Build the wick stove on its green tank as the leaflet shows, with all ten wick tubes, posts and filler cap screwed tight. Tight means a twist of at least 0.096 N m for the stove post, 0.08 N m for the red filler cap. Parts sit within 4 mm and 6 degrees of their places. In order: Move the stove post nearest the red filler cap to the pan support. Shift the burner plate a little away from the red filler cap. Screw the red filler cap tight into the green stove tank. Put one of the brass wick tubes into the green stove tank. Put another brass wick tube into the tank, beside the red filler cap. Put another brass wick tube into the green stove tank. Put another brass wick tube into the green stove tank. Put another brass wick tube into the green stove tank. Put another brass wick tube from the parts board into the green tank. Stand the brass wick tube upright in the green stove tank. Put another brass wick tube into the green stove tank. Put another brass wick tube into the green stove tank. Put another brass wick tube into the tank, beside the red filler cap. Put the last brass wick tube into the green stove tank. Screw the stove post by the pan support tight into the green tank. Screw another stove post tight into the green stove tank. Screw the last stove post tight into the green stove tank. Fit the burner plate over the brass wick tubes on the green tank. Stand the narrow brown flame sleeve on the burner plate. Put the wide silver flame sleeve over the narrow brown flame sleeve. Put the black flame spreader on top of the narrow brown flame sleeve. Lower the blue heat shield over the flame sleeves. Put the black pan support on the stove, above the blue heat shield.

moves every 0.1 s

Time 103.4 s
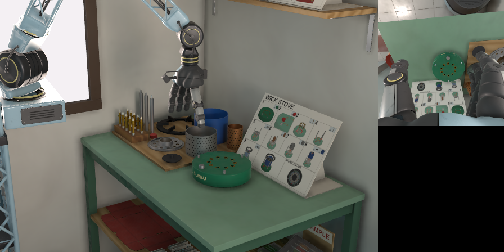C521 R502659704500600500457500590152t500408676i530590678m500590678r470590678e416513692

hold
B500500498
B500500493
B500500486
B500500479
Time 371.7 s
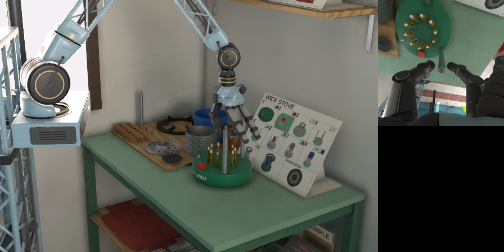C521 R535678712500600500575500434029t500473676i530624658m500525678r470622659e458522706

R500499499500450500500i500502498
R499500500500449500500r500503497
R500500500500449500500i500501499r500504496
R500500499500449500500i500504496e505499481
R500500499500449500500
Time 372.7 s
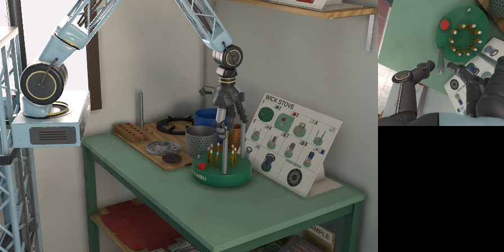C521 R535678711500600499533501594029t500473676i530625656m500525678r470621660e464522682

R500500500501449500500
R500500500501450500500
R500499499500451500500r500503497
R500500500500452500500
R500500500500452500500r500503497
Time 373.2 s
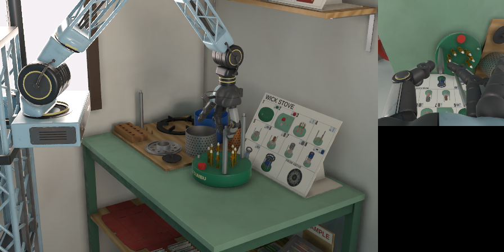C521 R535678712500600500443500582029t500473676i530625657m500525678r470619662e467524670

R500500500500451500500r500503497
R500500500500451500500r500503497
R500500500501451500500r500503497
R500500500501451500500t500502500m500498500r500507493
R500500499500451500500t500506500m500495500
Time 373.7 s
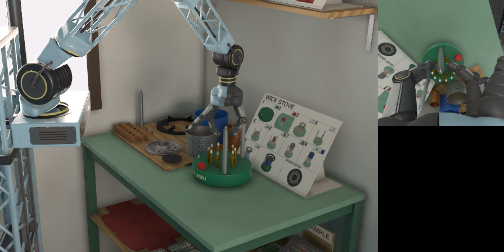C521 R535678711500600500400500502027t500474676i530625657m500524678r470617663e471528657

R500501500500453500500m500495500
R500500500500468500500t500506500m500495500
Rt500501499m500498499
R499500501500498500500t500504499i500497502m500493498r500505496
Rt500508497i500493506m500489496r500501499
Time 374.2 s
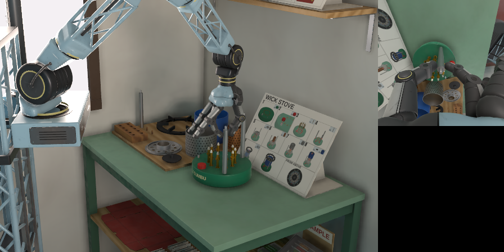C521 R535678712500600500407500464015t500479676i530623658m500518677r470620661e473532650

R500500499500502500500t500510497i500493506m500486495r500496503
R500500499500518500500i500492506r500492506
R500500500500537500500t500509497i500492506r500494505
R500499500500547500500i500492506r500497502
R500499500500550500500i500492505r500499501
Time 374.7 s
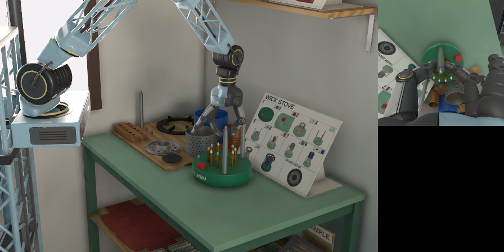C521 R535678711500600500402500519013t500481675i530611668m500517677r470609669e471529656

R500499500500550500500i500492505
R499499500500549500500i500492505r500497502
R499499500500549500500i500492505r500498501
R499500500500549500500i500492504
R499499500500549500500i500495502r500498501
